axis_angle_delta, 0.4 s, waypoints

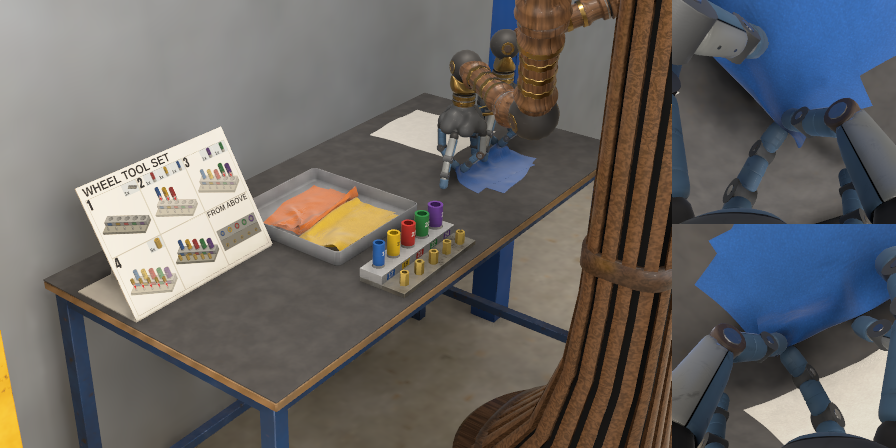R 500 -398 40, -1 0 -100, 98 21 0, 0, tips 0 -9 175, 115 0 177, 0 8 173, -116 0 177. L 501 -204 33, 0 0 -100, -98 -21 0, 0, tips 0 10 174, 116 0 177, 0 -8 173, -116 0 177. Base. Camera -778 1902 1166, 56 -69 -47, -78 -63 0

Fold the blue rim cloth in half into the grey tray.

right position: 0.6 -0.1 -0.1; rotation: -0.26 -0.95 -0.14 0.2; gripper: 0.0; thumb: 0.0 1.6 -1.1; index: 0.0 0.0 0.0; middle: 0.0 -2.2 -1.6; ring: 0.0 0.0 0.0
left position: 0.6 0.1 -0.3; rotation: -0.21 -0.98 0.01 0.2; thumb: 0.0 -1.5 -1.0; index: 0.0 0.0 0.0; middle: 0.0 2.2 -1.6; ring: 0.0 0.0 -0.1
base: 0.0 0.0 0.0
